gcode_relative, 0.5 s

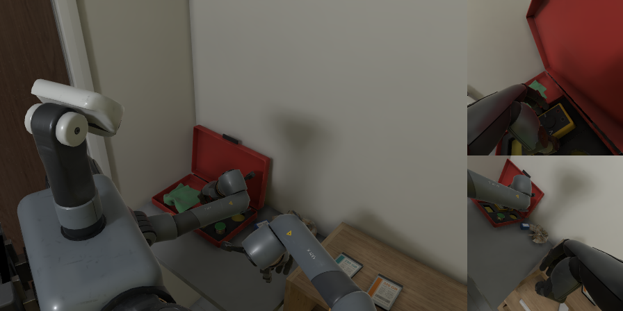R 450 38 995, 1 0 -100, 84 55 0, 20, tips 17 28 124, 25 66 125, 6 65 125, -14 65 121. L 539 492 839, 14 9 -99, 29 -96 -4, 56, tips 17 -9 124, 27 -81 125, 6 -81 125, -16 -81 121. Base. Camera 5 -552 1855, 41 71 -57, 87 -50 0

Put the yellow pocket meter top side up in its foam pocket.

T1 G91 G1 X0.0 Y0.0 Z0.0 A0.0 B0.0 C0.0 S20.5
T2 G91 G1 X-0.4 Y-0.4 Z31.5 A0.0 B0.0 C0.0 S61.3
T2 M100 (thumb) -0.1 1.2 0.0
T2 M100 (index) 0.2 -2.7 0.0
T2 M100 (middle) 0.0 -2.5 0.6
T2 M100 (ring) -0.1 -2.8 -0.1
